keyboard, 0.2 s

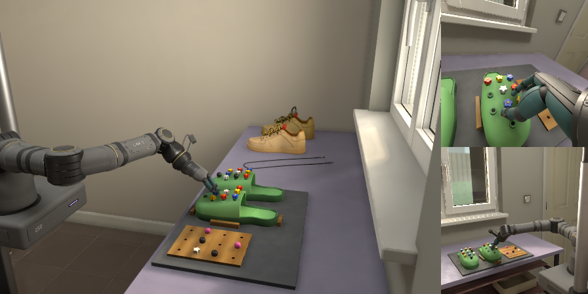R -27 512 1078, 50 82 29, 50 0 -87, 19, tips 13 16 104, 13 61 106, 6 36 59. Base. Camera 617, 0 33 94, 100 1 0

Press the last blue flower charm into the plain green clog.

> a7 r1 w15 z2 thumb 0 1 0 middle 0 0 3
